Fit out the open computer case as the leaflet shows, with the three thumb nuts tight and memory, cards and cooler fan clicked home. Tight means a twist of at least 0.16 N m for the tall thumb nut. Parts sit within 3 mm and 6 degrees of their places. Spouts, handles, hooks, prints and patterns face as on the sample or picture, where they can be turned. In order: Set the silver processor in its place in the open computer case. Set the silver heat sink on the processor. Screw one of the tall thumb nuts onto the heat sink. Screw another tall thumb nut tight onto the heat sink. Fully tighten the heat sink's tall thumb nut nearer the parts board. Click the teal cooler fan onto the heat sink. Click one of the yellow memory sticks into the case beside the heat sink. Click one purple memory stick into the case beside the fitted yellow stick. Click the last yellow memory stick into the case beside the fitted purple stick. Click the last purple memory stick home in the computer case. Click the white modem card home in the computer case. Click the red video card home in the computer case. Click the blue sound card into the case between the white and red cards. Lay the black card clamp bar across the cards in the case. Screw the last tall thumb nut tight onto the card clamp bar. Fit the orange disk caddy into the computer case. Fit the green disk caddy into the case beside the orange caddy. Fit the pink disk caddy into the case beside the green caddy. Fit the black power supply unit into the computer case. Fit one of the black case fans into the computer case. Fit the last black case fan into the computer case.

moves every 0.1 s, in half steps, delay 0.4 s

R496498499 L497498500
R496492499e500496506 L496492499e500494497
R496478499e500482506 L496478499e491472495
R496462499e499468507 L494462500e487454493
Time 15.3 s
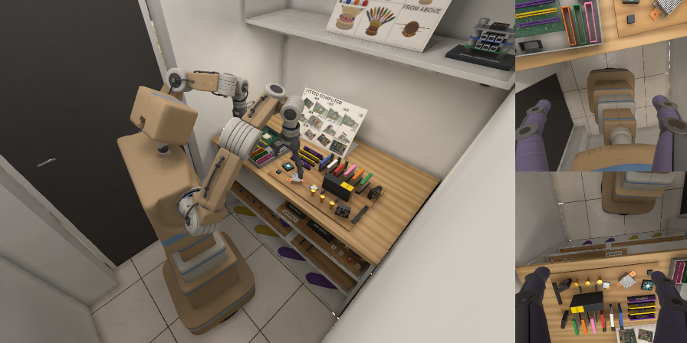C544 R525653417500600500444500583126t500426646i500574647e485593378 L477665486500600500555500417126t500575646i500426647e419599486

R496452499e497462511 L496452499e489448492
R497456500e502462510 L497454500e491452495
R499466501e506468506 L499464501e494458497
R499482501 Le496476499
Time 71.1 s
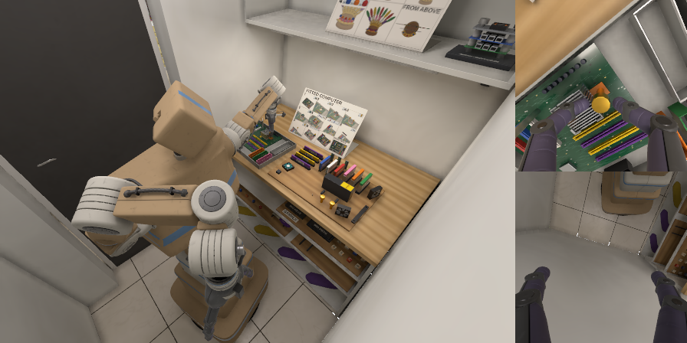C544 R481642294500600500554500584126t500426646i500574647e430583315 L516719562500600499528499404029t500523646i500477647e513622512

L496496499502398501500
L498496499500398500500
L498498499500398500500
L498498499500396500500
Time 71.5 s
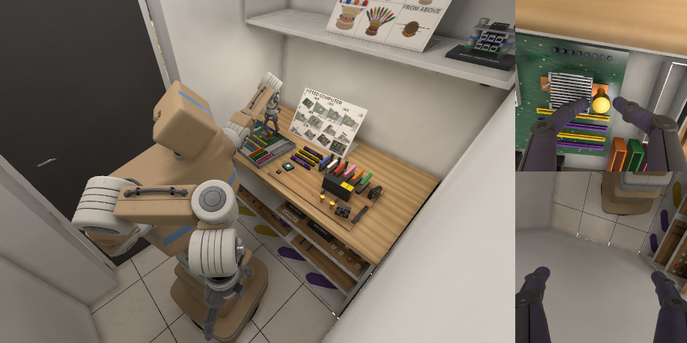C544 R481642294500600500554500584126t500426646i500574647e430583315 L515719562500600500587500451029t500523646i500477647e509618513

L498496499500398500500
L498496499500400500500
L498496499500398500500
L498496499500398500500
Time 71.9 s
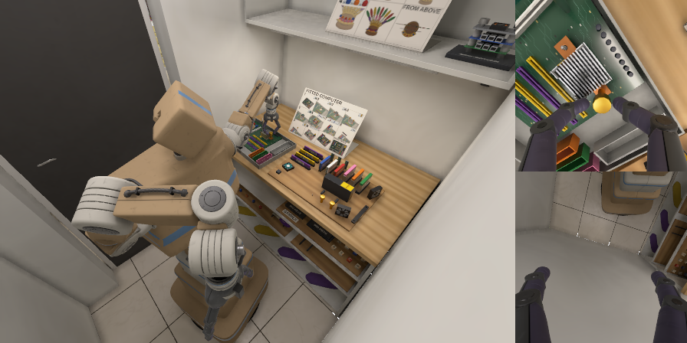C544 R481642294500600500554500584126t500426646i500574647e430583315 L515719562500600500596500527029t500523646i500477647e505615514

L498498499500398500500e488500507
L496498499500396500500
L496496501500398500500
L498496499500406500500
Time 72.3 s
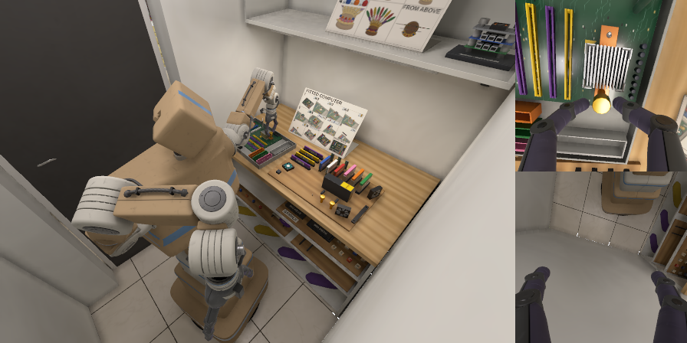C544 R481642294500600500554500584126t500426646i500574647e430583315 L516719562500600500551500586029t500523646i500477647e500613515

L498496499500442500500
hold
hold
hold
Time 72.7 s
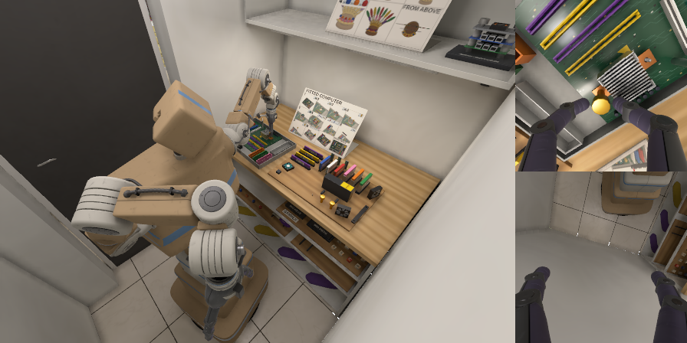C544 R481642294500600500554500584126t500426646i500574647e430582314 L515719562500600500479500598029t500523646i500477647e496612517

L498498499500500500500t500496501i500505500
hold
Lt500496500i500505500
Lt500494500i500505500
Lt500498499i500502499
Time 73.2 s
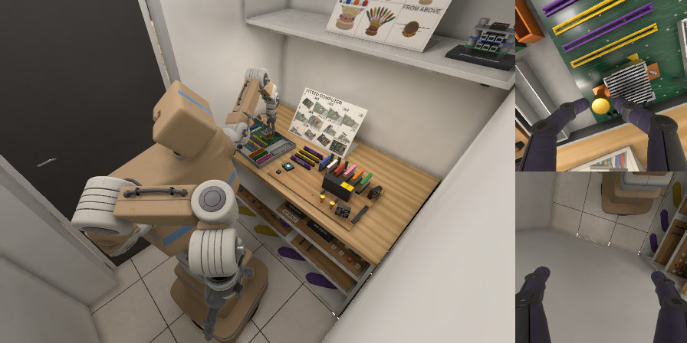C544 R481642294500600500554500584126t500426646i500574647e430582314 L515719562500600500469500595029t500523646i500477647e495613517

Lt500495498i500507497
Lt500492496i500513495
Lt500490496i500515494
L498496499500524500500
L498496499500564500500
L498496499500592500500
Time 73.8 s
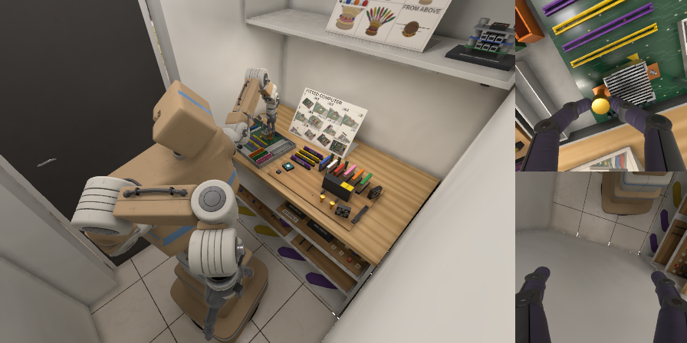C544 R481642294500600500554500584126t500426646i500574647e430582314 L515719562500600500469500595019t500518646i500482646e496613517

L498496499500602500500
L498496499500604500500
L498496499501604498500
L496496499501604498500
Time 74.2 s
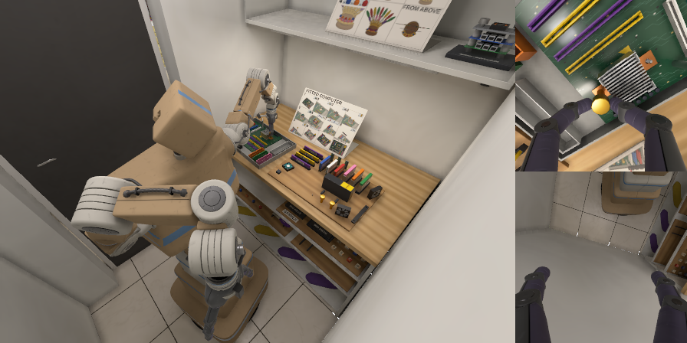C544 R481642294500600500554500584126t500426646i500574647e430583314 L516719562500600500509500600019t500518646i500482646e498613516

L496496499500602500500
L496496499500602500500
L496496499500604500500
L496496499500600500500
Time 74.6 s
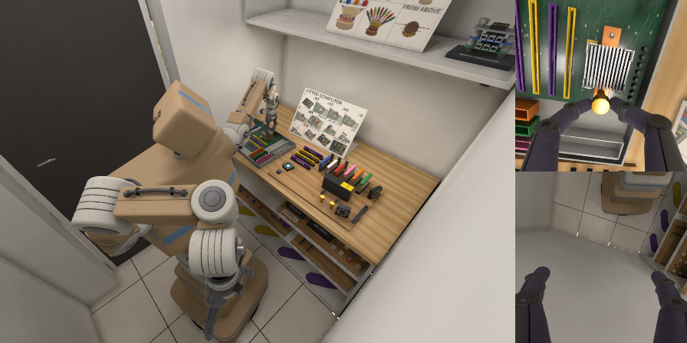C544 R481642294500600500554500584126t500426646i500574647e430582314 L516719562500600500577500564019t500518646i500482646e503614515

L496496499500600500500
L496496499500604500500
L496496499500602500500
L496496499498604499500
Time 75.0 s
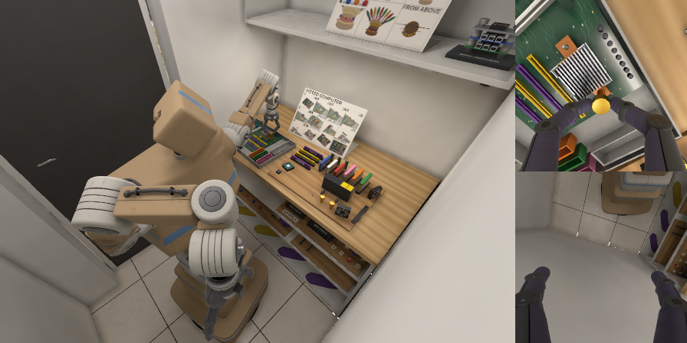C544 R481642294500600500554500584126t500426646i500574647e430582314 L516719562500600500600500493019t500518646i500483646e508616513

L496496499499600498500
L496496499501602498500
L496496499500604500500
L496496499500604500500
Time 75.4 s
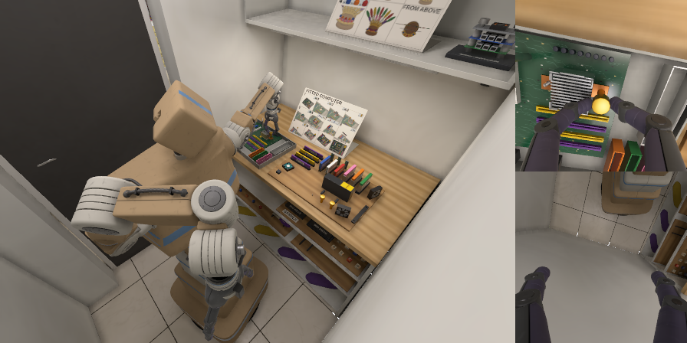C544 R481642293500600500554500584126t500426646i500574647e430582314 L516719562500600500566500425019t500518646i500483646e512620512

L496496499500602500500
L496496499500602500500
L496496501500602500500
L496496501501580498500
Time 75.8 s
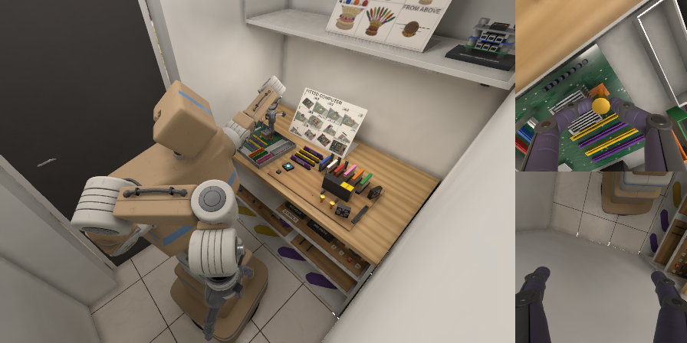C544 R481642293500600500554500584126t500426646i500574647e430582314 L516719562500600500495500400019t500518646i500483646e514624512

L496496501500540500500
hold
hold
Lt500493498i500511497
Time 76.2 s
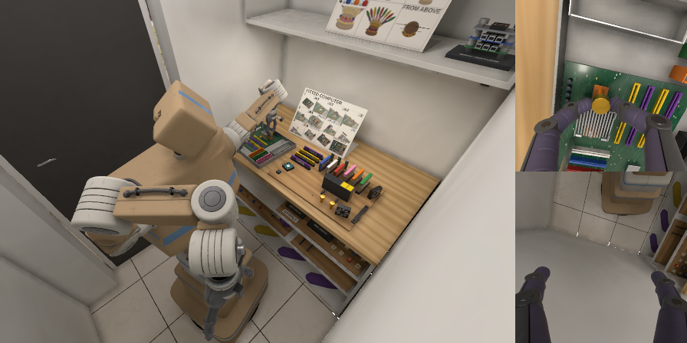C544 R481642293500600500554500584126t500426646i500574647e430582314 L516719562500600500431500428019t500518646i500482646e516628512

Lt500498499i500504499
Lt500501500i500499500
Lt500503500i500497500
Lt500504500i500497500
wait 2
Lt500501500i500499500
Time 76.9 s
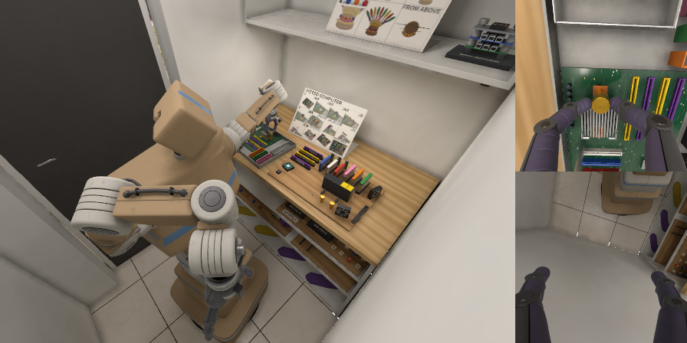C544 R481642293500600500554500584126t500426646i500574647e430582314 L515719562499600500428499431022t500519646i500480647e516628512

L499494498t500501500i500499500
L499484498i500499500
L496474499
L496470499
L498472499
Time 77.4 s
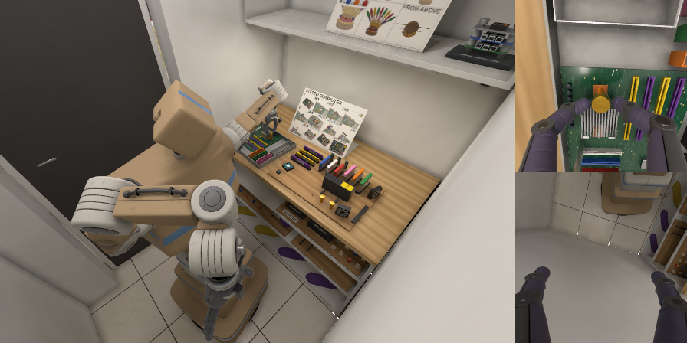C544 R481642294500600500554500584126t500426646i500574647e430582314 L516719562499600500428499431028t500523646i500478647e516628512

L498482499
hold
hold
L506484481501492498500t500503500i500497500
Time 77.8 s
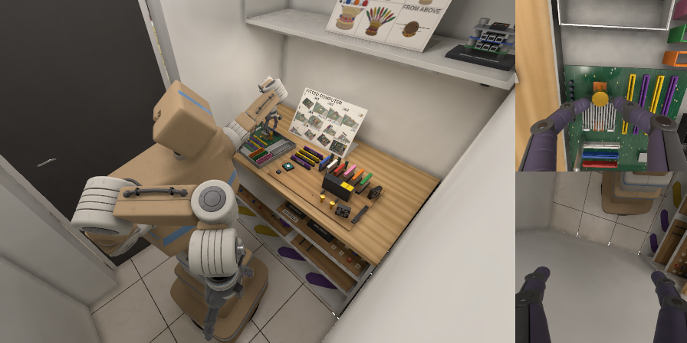C544 R481642293500600500554500584126t500426646i500574647e430582314 L516714562499600500428500430029t500523646i500477647e516625511

L517472459501482498500
L530474430500470500500i500497500
L539484407500462500500
L541494400498458499500e550468417
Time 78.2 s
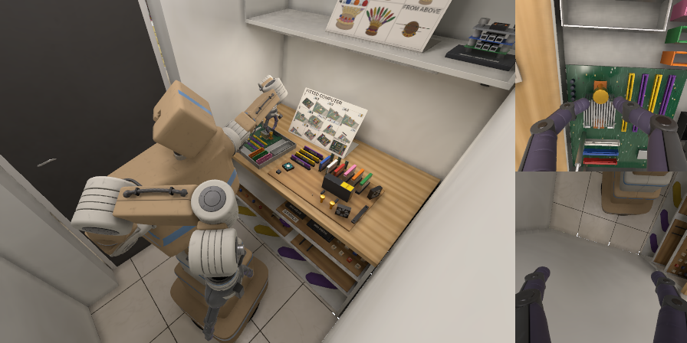C544 R481642294500600500554500584126t500426646i500574647e430582314 L516712561500600500430500429030t500524646i500477647e518623509

L542498398498456499500
L541500400498458501500
L540500404498458501500
L532500416498464499500
